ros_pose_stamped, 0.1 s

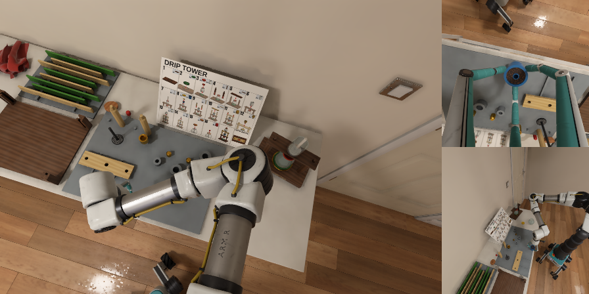R 427 -282 90, 0 0 -100, 98 21 0, 49, tips 0 -29 198, 28 16 199, -27 15 199. Base. Camera 171 -365 1001, 20 -33 -92, -68 -72 10
pose: {position: {x: 0.4267, y: -0.2816, z: 0.0904}, orientation: {x: 0.629, y: 0.778, z: -0.001, w: 0.001}}
gripper: {position: 0.0489}
thumb: {thumb_x: 0.0000, thumb_y: -0.0295, thumb_z: 0.1985}
index: {index_x: 0.0275, index_y: 0.0156, index_z: 0.1988}
middle: {middle_x: -0.0274, middle_y: 0.0154, middle_z: 0.1993}
base: {forward: 0.0000, left: 0.0000, turn_left: 0.000}

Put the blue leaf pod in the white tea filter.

pose: {position: {x: 0.4164, y: -0.3036, z: 0.1001}, orientation: {x: 0.618, y: 0.786, z: -0.001, w: 0.001}}
gripper: {position: 0.0340}
thumb: {thumb_x: 0.0000, thumb_y: -0.0189, thumb_z: 0.1962}
index: {index_x: 0.0115, index_y: 0.0072, index_z: 0.1949}
middle: {middle_x: -0.0114, middle_y: 0.0061, middle_z: 0.1951}
base: {forward: 0.0001, left: 0.0000, turn_left: 0.000}
